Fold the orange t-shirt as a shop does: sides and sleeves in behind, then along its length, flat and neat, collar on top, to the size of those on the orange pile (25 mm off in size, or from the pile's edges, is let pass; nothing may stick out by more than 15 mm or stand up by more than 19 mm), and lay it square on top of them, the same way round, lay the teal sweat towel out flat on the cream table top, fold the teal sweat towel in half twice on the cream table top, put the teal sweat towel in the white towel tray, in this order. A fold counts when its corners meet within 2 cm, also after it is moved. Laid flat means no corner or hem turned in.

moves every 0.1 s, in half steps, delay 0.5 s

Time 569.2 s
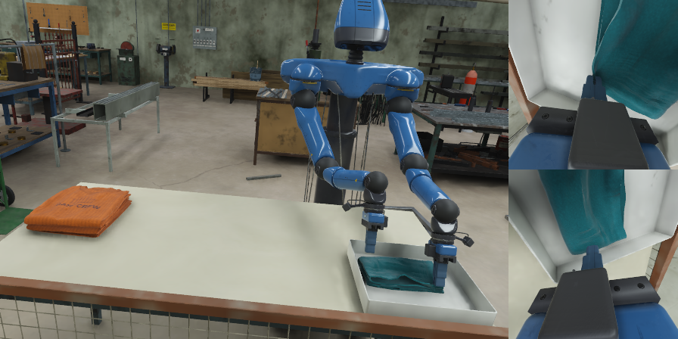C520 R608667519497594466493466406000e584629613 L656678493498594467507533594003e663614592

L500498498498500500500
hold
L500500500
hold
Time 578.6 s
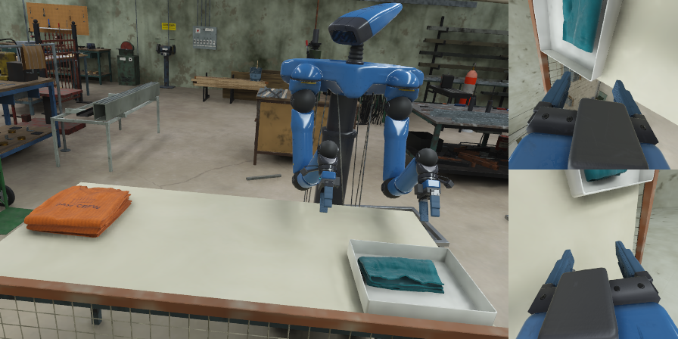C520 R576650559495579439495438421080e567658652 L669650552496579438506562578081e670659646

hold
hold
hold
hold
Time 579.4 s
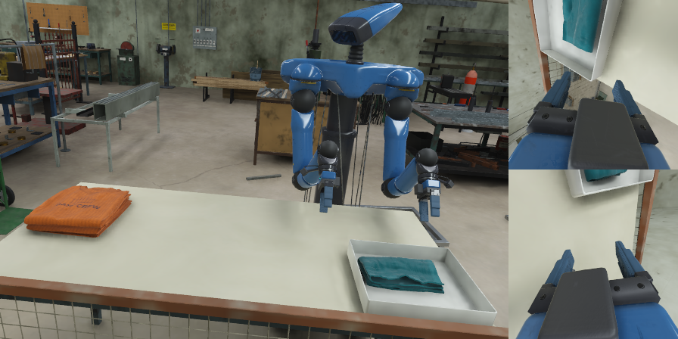C520 R576650559495579439495438421080e567658652 L669650552496579438506562578081e670659646

done
